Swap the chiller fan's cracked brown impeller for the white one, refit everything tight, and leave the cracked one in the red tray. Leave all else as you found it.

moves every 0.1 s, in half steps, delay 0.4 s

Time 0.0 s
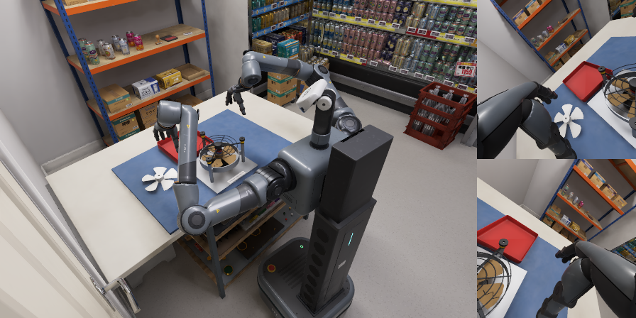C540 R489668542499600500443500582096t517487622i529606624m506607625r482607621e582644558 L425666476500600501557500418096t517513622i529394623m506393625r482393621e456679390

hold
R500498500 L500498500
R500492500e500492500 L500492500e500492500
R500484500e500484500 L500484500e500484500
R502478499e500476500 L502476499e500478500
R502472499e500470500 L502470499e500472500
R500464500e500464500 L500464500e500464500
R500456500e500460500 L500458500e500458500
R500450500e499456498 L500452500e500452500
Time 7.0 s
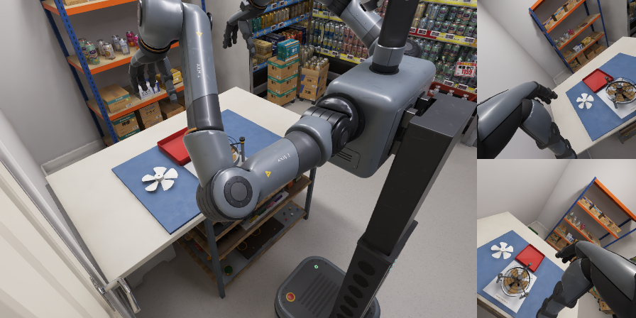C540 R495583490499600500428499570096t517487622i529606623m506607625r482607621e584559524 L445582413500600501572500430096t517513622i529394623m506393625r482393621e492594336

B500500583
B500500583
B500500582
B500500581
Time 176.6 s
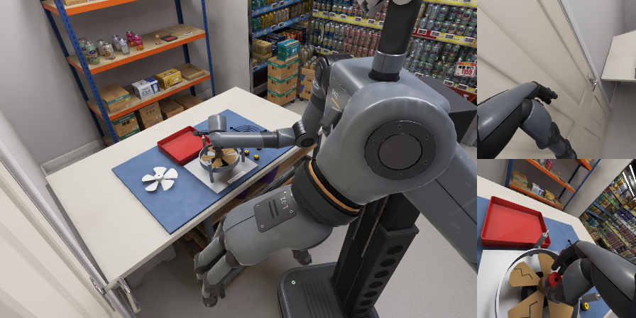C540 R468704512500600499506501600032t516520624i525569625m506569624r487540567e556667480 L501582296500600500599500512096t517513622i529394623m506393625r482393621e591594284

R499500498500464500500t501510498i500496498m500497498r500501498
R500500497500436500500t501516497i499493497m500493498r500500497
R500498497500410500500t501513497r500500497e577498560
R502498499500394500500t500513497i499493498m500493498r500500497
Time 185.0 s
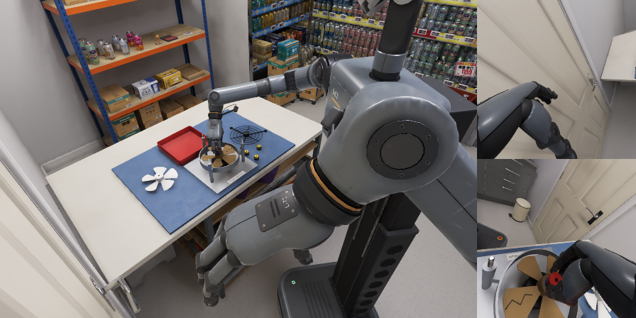C540 R468704510500600501482500402022t517524623i525561625m506563625r487542558e550633527 L502582297499600500599500512096t517513622i529394623m506393625r482393621e591594284

R496498501500454500500t500506499i500496499m500497499
Rt500499500i500501500m500501500
hold
Rt500498500i500501500m500501500
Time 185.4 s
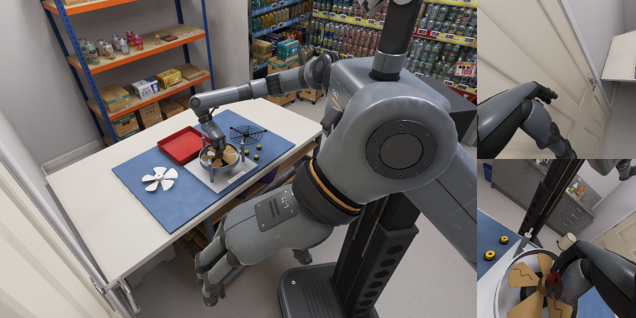C540 R468704511500600500565500424022t517524623i525561625m506563625r486542556e532632518 L501582296499600500599500512096t517513622i529394623m506393625r482393621e591594284

Rt500498500i500501500m500502500
Rt500495500i500504500m500505500r500500501
Rt499495500i501511499m500509499r500499505
Rt499498500i501511499m500506500r500497506
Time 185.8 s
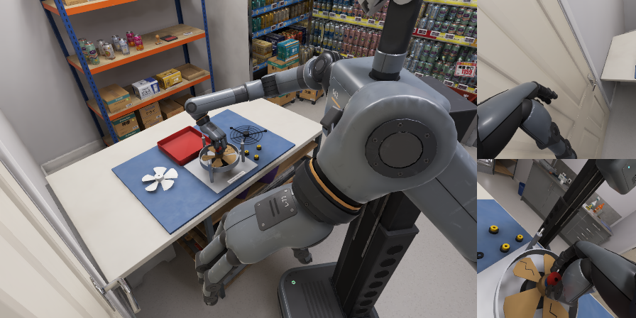C540 R468704511500600499579499439025t518523623i525563625m506564625r486542556e529631516 L501581297500600500599500512096t517513622i529394623m506393625r482393621e591594284

Rt499501500i501506499r500498507
Rt500503500i500501500r500499505
Ri500498500r500500504
hold
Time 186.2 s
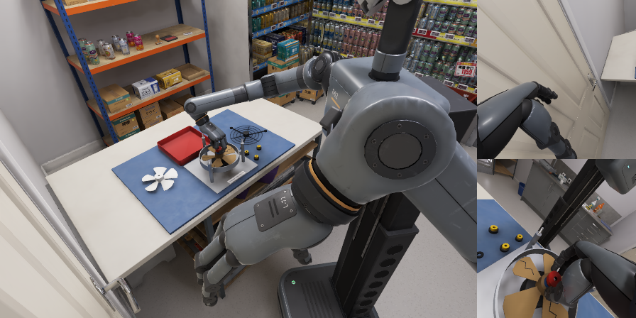C540 R468704510500600500579500438034t518518623i525568625m506570625r487542558e529631516 L501582297500600500599500512096t517513622i529394623m506393625r482393621e591594284

hold
R500500500500526500500
R503500500500554500500
R503500500500580500500
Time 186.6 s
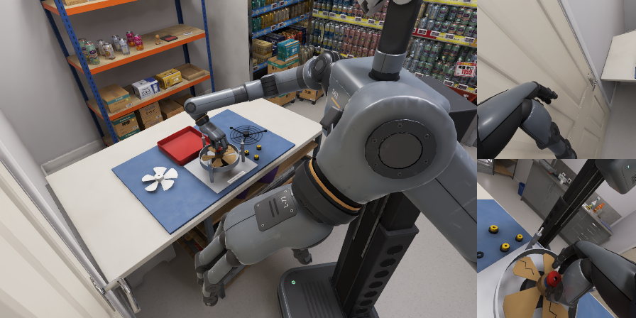C540 R468704511500600500579500438037t517520623i526574624m506573625r487540566e529631516 L501582297500600500599500512096t517513622i529394623m506393625r482393621e591594284

R502500499500600500500e569504543
R502500499500610500500
R499500498500610500500
R499500498500612500500
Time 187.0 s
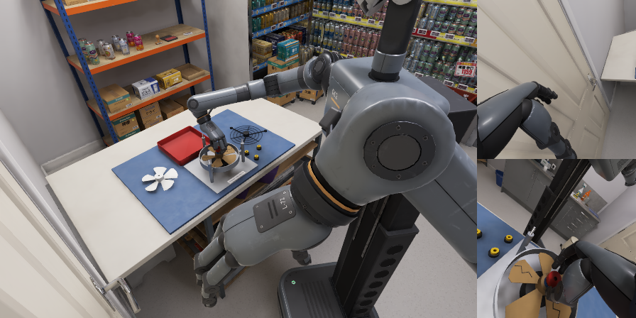C540 R468704510500600500559500420036t517520623i526573624m506573625r487540566e532632518 L501582296500600500599500512096t517513622i529394623m506393625r482393621e591594284

R499500498500612500500
R499500498500608500500
R499502496498604501500e588522497
R497500497500600503500e579546478
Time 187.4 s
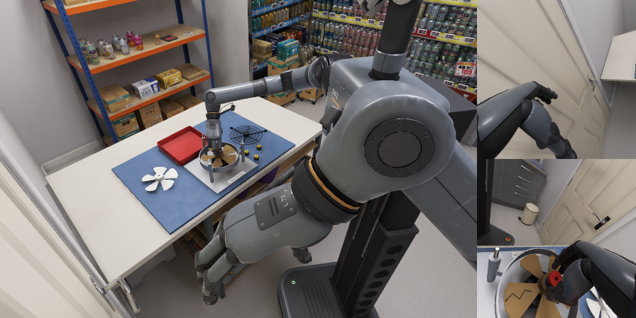C540 R467704511501600501482501402036t517520623i526573624m506573625r487540566e549633526 L501581297500600500599500512096t517513622i529394623m506393625r482393621e591594284

R497498500501598502500e566562460
R496496498501598502500
R496500498501602502500
R496500501504606502500
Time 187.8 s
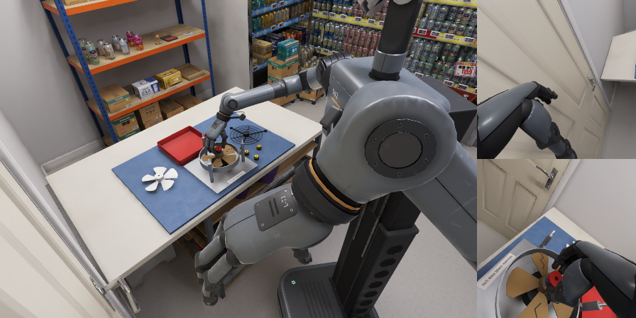C540 R467704511502600500417501444036t517520623i526573624m506573625r487540566e569634530 L501581297500600500599500512096t517513622i529394623m506393625r482393621e591594284

R497500500503610500500
R497500500503612500500
R498500501503612500500
R500500500503612500500
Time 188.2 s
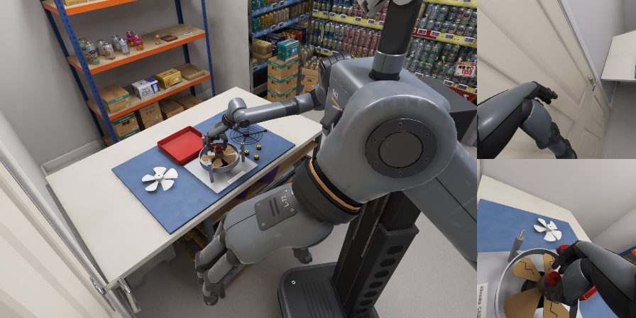C540 R467703512501600499401501516036t517520623i526573624m506573625r487540566e580649518 L501581297500600500599500512096t517513622i529394623m506393625r482393621e591594284

R500500500502614499500
R500500500502604499500t500499500i500496500m500494499
R500500497503584497500
R500500497502556496500i500496500m500495500e445492471
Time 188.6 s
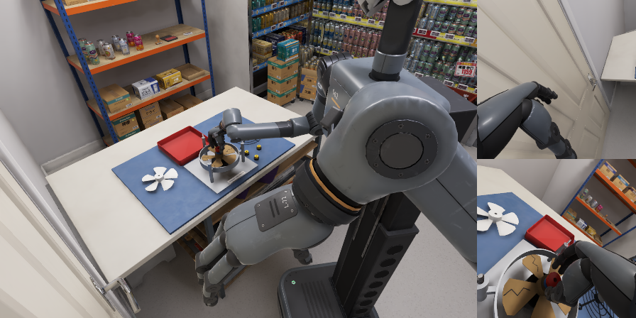C540 R468703512500600499445501583036t517520623i526573624m506573625r487540566e573664495 L501582297500600500599500512096t517513622i529394623m506393625r482393621e591594284

R500498497500526497500i500496500m500496500
Ri500496500m500496500
Ri500496500m500499500
R502500499500488500500i500496500m500501500
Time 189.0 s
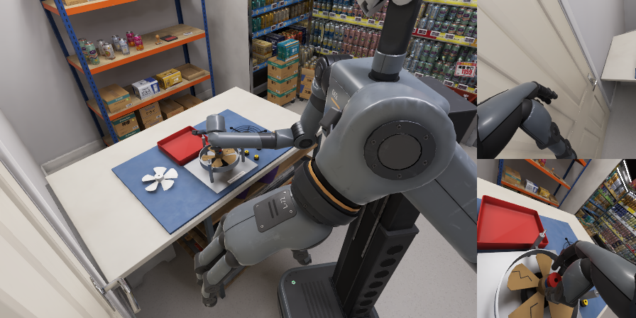C540 R468704512499600500506500600033t517520623i526570624m506569624r487540566e556667479 L501582296500600500599500512096t517513622i529394623m506393625r482393621e591594284

R499500498500464500500i500496500
R499500498500436500500i500496500
R499500498500410500500t500502500i500501500m500499500
R502500499500394500500t500506499i500499499m500497499e586488577
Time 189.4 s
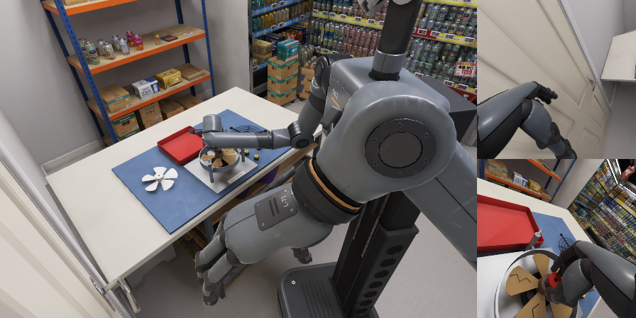C540 R468704512500600500516500599030t517519623i525565624m506566625r487540566e552666478 L501581297500600500599500512096t517513622i529394623m506393625r482393621e591594284

R502500499498388501500t501512498i500496498m500494498r500500498
R500498497498388501500t501518496i499492497m500492497r500500497
R499498496498388501500i499491498e553446600
R500498497498388501500t500516496i499491498m500492497r500500497
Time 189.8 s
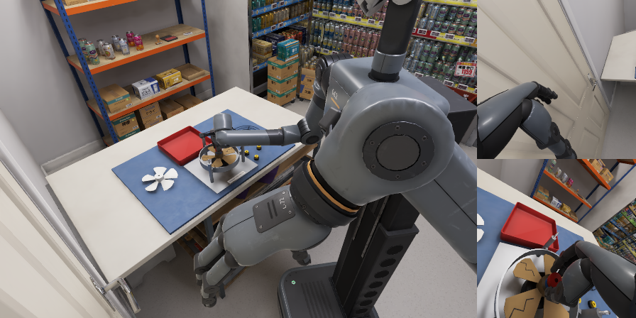C540 R467704512501600500464500593028t517520623i525564625m506566625r487540566e563667485 L501582296500600500599500512096t517513622i529394623m506393625r482393621e591594284

R500498497498390501500r500500497
R502500496498394501500
R502500496497396500500r500500497
R502502499497398500500e442416561
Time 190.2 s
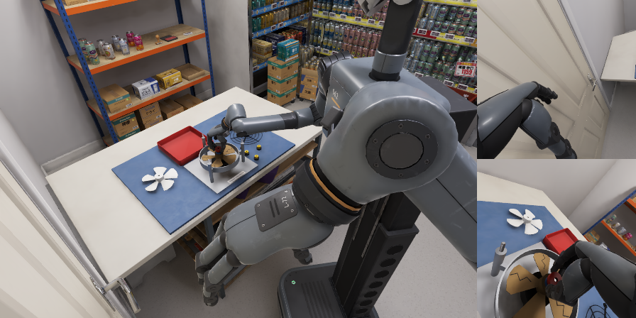C540 R467703512501600501407501536022t518524623i525562624m506564624r487540563e578659504 L501582297500600500599500512096t517513622i529394623m506393625r482393621e591594284

R501500502497402500500
R501500502497402500500r500501498
R500500503497396500500
R501500504497392500500
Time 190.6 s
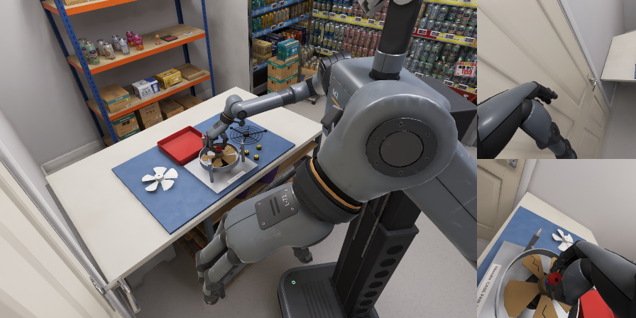C540 R467703511501600501409501459022t517524623i525561624m506564624r487540560e576639526 L502581297499600500599501512096t517513622i529394623m506393625r482393621e591594284

R500500503498388501500r500501499
R498498504500388500500
R498498504500388500500
R497500503499388498500
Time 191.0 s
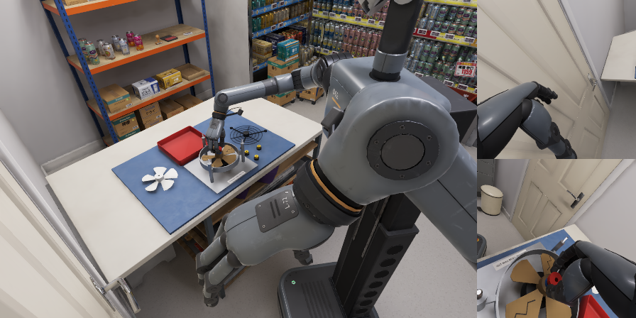C540 R468703511500600501462501408022t518524623i525561624m506564624r487541558e561632529 L502582296499600500599500512096t517513622i529394623m506393625r482393621e591594284

R497498503500404497500
R498498501502426499500t499513497i500493498m500493498r500501500
R497498500500456500500t500505499i500497499m500497499
R497498500500482500500t500499500i500501500m500501500r500499500
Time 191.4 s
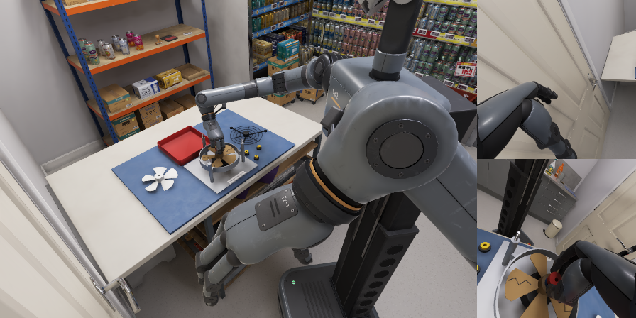C540 R468704511499600500543500410022t518525623i525562624m506564624r487542557e540632523 L501582297499600500599500512096t517513622i529394623m506393625r482393621e591594284

Rt500499500i500501500r500499500
Rt500498500i500501500m500502500
Rt500498500i500502500m500502500
Rt500496500i500505500m500505500
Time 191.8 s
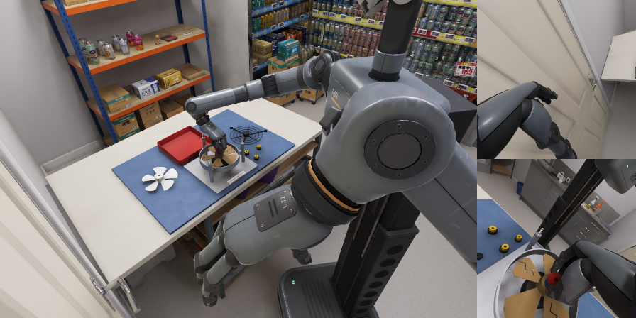C540 R468703511500600499578499438023t518524623i525563624m506565624r486543557e530631517 L501582297500600500599500512096t517513622i529394623m506393625r482393621e591594284

Rt499497500i501509500m500506500r500499505
Rt499499500r500498506
Rr500498506
Rt499501501i500501500r500500505
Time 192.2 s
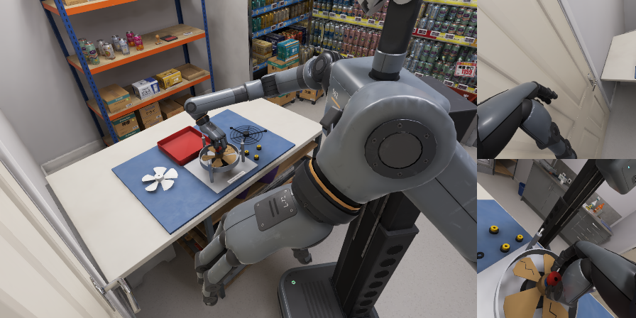C540 R468703511500600500579500439028t518522623i525565625m506567624r487542557e529631516 L501582297500600500599500512096t517513622i529394623m506393625r482393621e591594284

Rr500501504
hold
hold
R502500499500526500500
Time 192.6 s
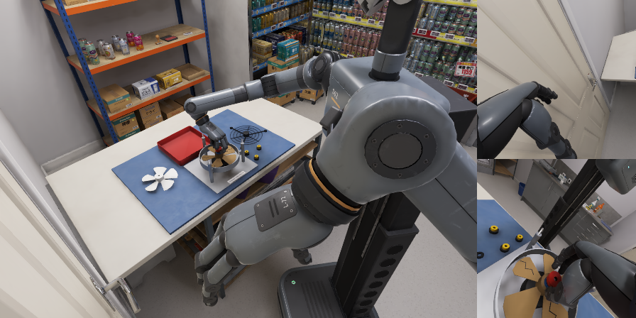C540 R468703511500600500579500439037t517520623i526573625m506573624r487539563e529631516 L501582297500600500599500512096t517513622i529394623m506393625r482393621e591594284

R502500499500554500500
R502500499500580500500
R502500499500600500500e569504543
R502500499500610500500
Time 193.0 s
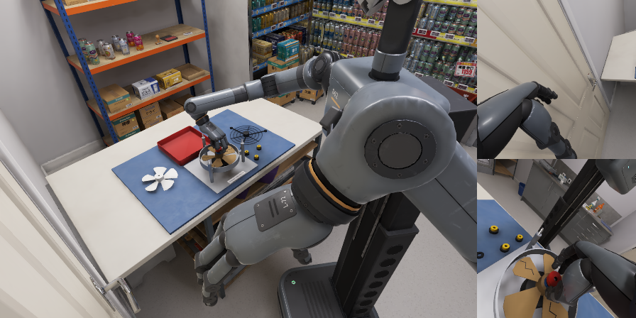C540 R468703510500600500578500437036t517521624i526573625m506573624r487541566e529631516 L501582297500600500599500512096t517513622i529394623m506393625r482393621e591594284

R500500500500612500500
R499500498500612500500
R499500498500612500500
R497500497500606500500
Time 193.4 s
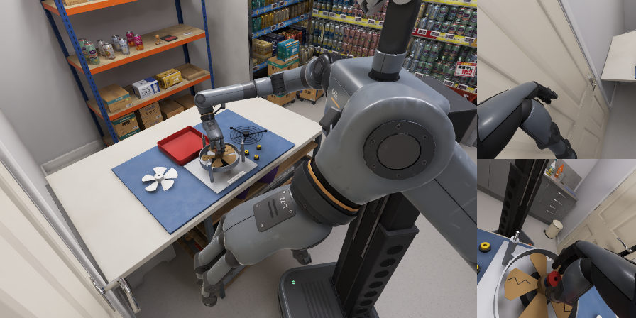C540 R468704511501600501524501403036t517521624i526573625m506573624r487541566e539632522 L501582297500600500599500512096t517513622i529394623m506393625r482393621e591594284

R499500496498602501500e587524499
R497500497500600503500e579546478
R497500500501598502500e566560460
R496498498501598502500
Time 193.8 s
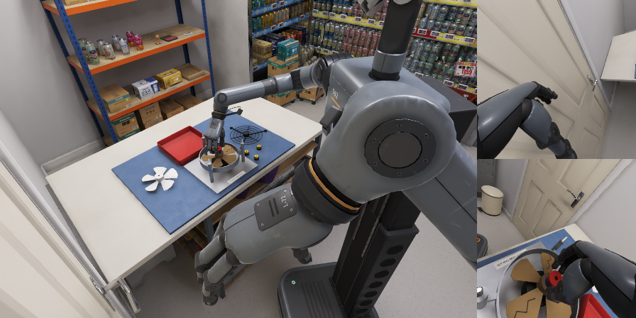C540 R467703511502600501444502417036t517521624i526573625m506573624r487541566e560632529 L501582297500600500599500512096t517513622i529394623m506393625r482393621e591594284

R497500500501604502500
R497498500503608503500
R497498500504610502500
R497500500503612500500
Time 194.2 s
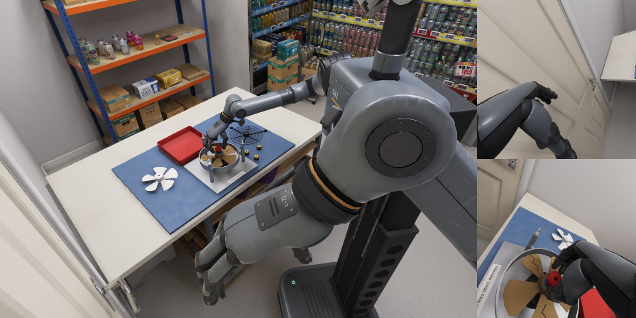C540 R467703512502600499403502477036t517521624i526573625m506573624r487541566e576640526 L501581297500600500599500512096t517513622i529394623m506393625r482393621e591594284

R498500501502612499500
R498500501502612499500
R500500500502612499500
R502500499503604497500t500502500i500495500m500495500
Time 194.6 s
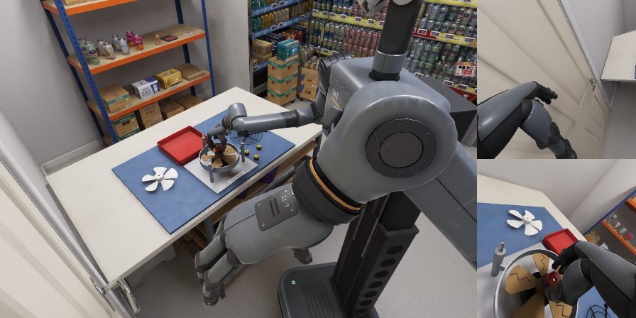C540 R467703512500600499411501546036t517521624i526573625m506573624r487541566e579658506 L501581297500600500599500512096t517513622i529394623m506393625r482393621e591594284

R500500497503584497500t501502500e424498450
R500500497502556499500i500495500m500495500
R502498499502526499500i500495500m500495500
Ri500495500m500495500
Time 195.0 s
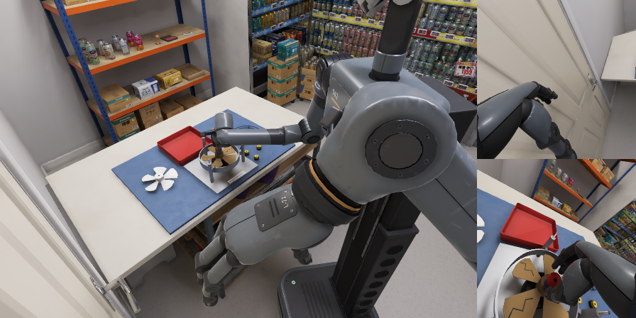C540 R468703512499600499483501599036t516520624i526573625m506573624r487541566e564667486 L501582297500600500599500512096t517513622i529394623m506393625r482393621e591594284

Ri500495500m500501500
R500500500499488498500i500495500m500502500
R499500498500464500500t500507499i500498499m500497499
R499500498500436500500t500513497i500495498m500493498r500500497
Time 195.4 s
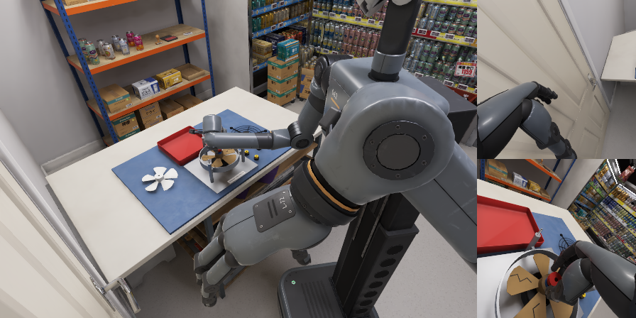C540 R468703512500600500518500598028t517522624i525566625m506567625r487541566e553666478 L501582297500600500599500512096t517513622i529394623m506393625r482393621e591594284

R499500498500410500500
R502500499500394500500t500511498i500496499m500494498r500500497e586486577
R502498499500388500500t500513497i500495499m500493498r500500497
R502500499498386501500t500514496m500492497r500500497
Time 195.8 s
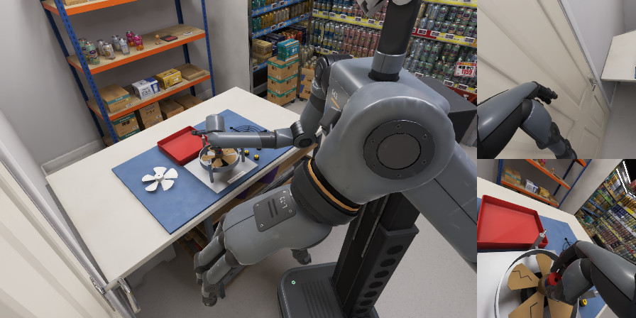C540 R468704512500600500499500600024t517524624i525563625m506566625r487541566e555667480 L501582297500600500599500512096t517513622i529394623m506393625r482393621e591594284

R500500500498386501500t499515496i500493498r500500497e554446601
R500500500498388501500m500492497r500500497
R502500499498390501500
R502500499497394500500i500495498r500501498
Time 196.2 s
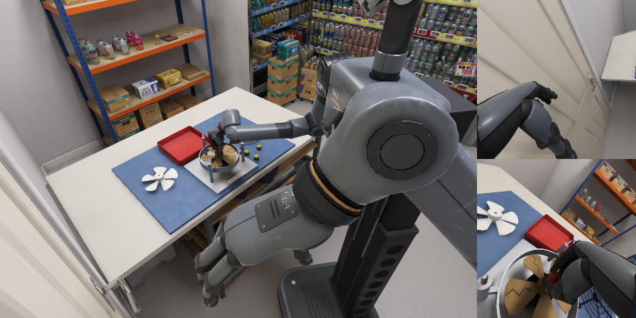C540 R467703511501600500430501571022t518525623i525562624m506565624r487541562e572664494 L502582296500600500599500512096t517513622i529394623m506393625r482393621e591594284

R502502499497396500500
R500502500497398500500e442416561
R500500503497400500500r500501499
R500500503498402501500
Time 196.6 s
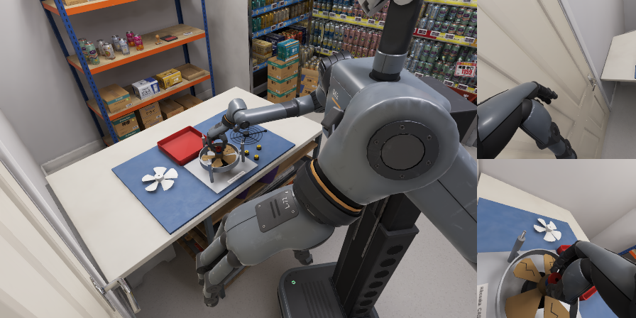C540 R467703511501600501400501507021t518525623i525562624m506565624r487541559e580650516 L502582296500600501599500512096t517513622i529394623m506393625r482393621e591594284

R498500504498398501500
R498500504497392500500
R498500504497386500500
R497500503498386501500
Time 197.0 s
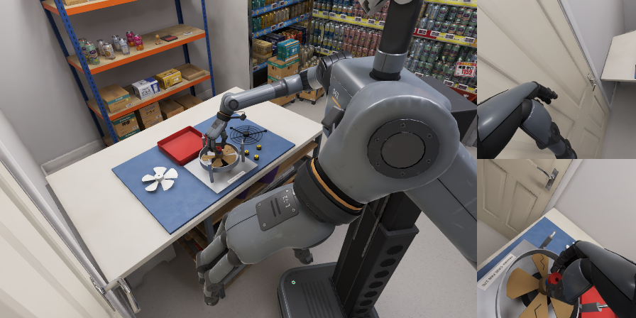C540 R468703511501600501430501429021t518525623i525562624m506565624r487542557e569633530 L502581297499600500599501512096t517513622i529394623m506393625r482393621e591594284

R497500503500388500500
R496500501500388500500
R496500501500404497500
R496498498500426497500
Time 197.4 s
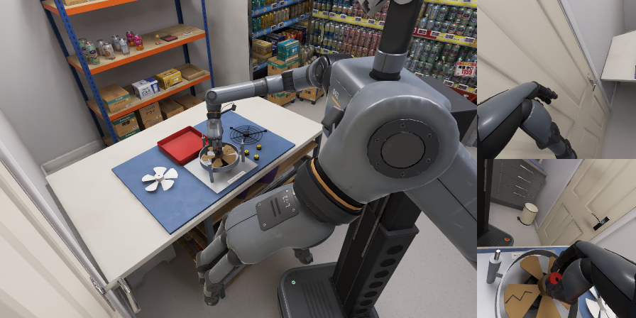C540 R468703511500600500502500400021t518525623i525562624m506565624r486542557e550632527 L502581297499600500599501512096t517513622i529394623m506393625r482393621e591594284

R496500498500456500500
R497500497500482500500
hold
hold
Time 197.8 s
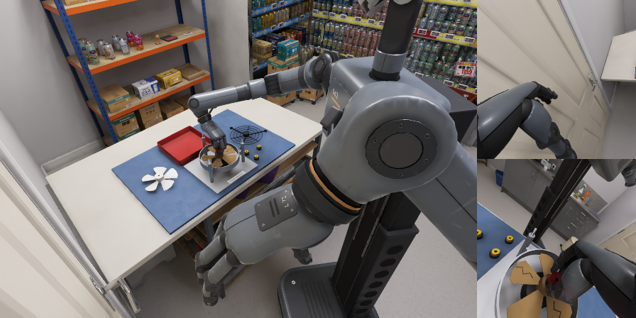C540 R468703511501600500570500429021t518526623i525562624m506565624r486542557e532631518 L501582297499600500599500512096t517513622i529394623m506393625r482393621e591594284

hold
R497496497
R497490497e499488508
R499486496t498515496m500491497e498482513
R499500498e500502497
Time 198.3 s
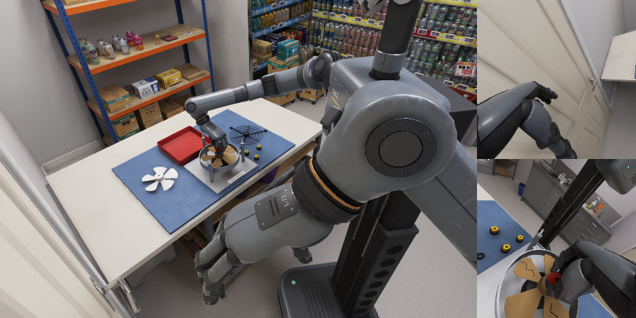C540 R468703511501600500579499438021t518526623i525562624m506565624r486542557e529631516 L501581297500600500599500512096t517513622i529394623m506393625r482393621e591594284

hold
hold
hold
hold
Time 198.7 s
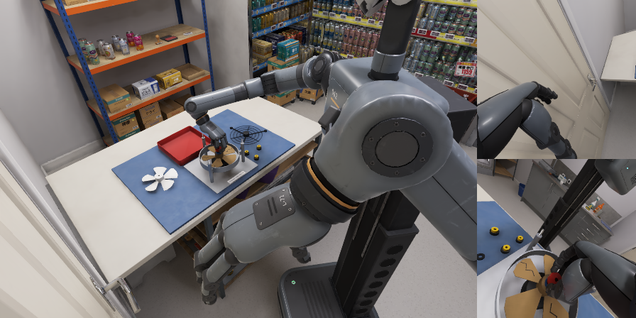C540 R468703511501600500579499439021t518526623i525562624m506565625r486542557e529629518 L501582297500600500599500512096t517513622i529394623m506393625r482393621e591594284

hold
R499500496t499512497i500496499m500492497
R498500494t500505499i500499500m500497499
Rt500499500i500501500m500501500
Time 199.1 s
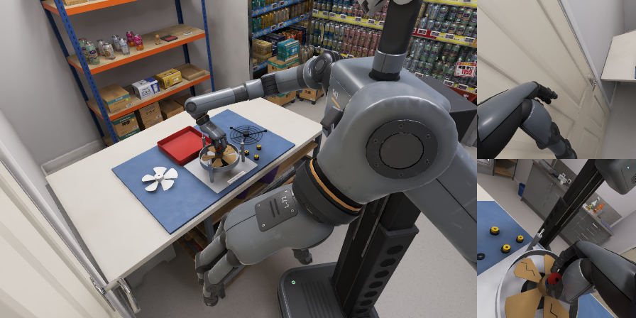C540 R468703511501600500579499439021t517526623i525562624m506565625r486542557e529630517 L501582297500600500599500512096t517513622i529394623m506393625r482393621e591594284

Rt500499500i500501500
Rt499499500i500502500m500502500
Rt499498500i500502500m500503500
Rt499496500i501506500m500506500r500500501
Rt500495500i501508500m500506500r500499505
Rt500497500r500499505
